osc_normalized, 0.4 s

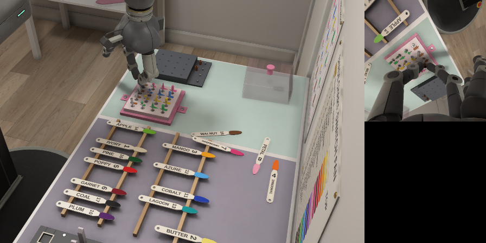R 477 85 81, -6 5 -100, -78 62 8, 5, tips 0 -15 176, 30 116 164, 0 13 178, -30 116 164. Base. Camera 799 -741 739, -18 71 -68, 96 26 3

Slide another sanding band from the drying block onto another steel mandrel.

[-0.003, 0.002, -0.011, 0.000, 0.000, 0.000, 1.00, 0.000, 0.000, 0.000, 0.000, 0.000, 0.000, 0.000, 0.000, 0.000, 0.000, 0.000, 0.000, 0.000, 0.000, 0.000]
